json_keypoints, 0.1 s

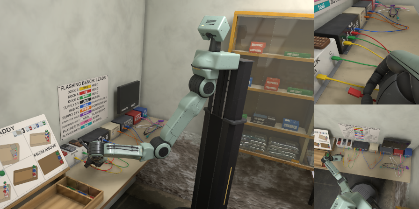R 638 -215 47, 39 -41 -83, -83 -55 -12, 0, tips 22 45 129, 25 62 131, 8 54 76, -14 51 68. Base. Camera 895 952 817, -47 -82 -31, -88 47 7
{"arm": {"points": [591.5, -166.5, 145.9, 646.2, -209.7, 47.7, 629.7, -220.7, 45.4], "thumb": [21.7, 44.6, 128.9], "index": [25.1, 61.8, 131.2], "middle": [8.5, 53.8, 75.9], "ring": [-14.0, 51.4, 67.5]}, "base": [0.0, 0.0, 0.000]}

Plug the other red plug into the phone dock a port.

{"arm": {"points": [591.2, -166.6, 146.1, 646.0, -209.7, 47.8, 629.4, -220.8, 45.5], "thumb": [22.8, 48.9, 126.9], "index": [26.0, 57.0, 127.9], "middle": [8.5, 53.8, 76.7], "ring": [-14.0, 51.4, 68.4]}, "base": [10.9, 0.0, 0.000]}
